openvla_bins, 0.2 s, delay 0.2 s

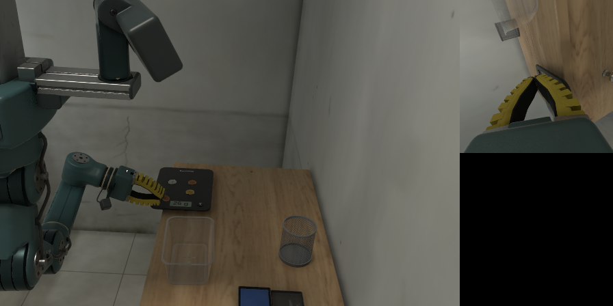R -184 119 1239, 92 34 17, -38 80 46, 0. Base. Camera 775, 5 -87 -49

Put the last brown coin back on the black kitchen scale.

131 121 142 128 114 152 0 128 128 128
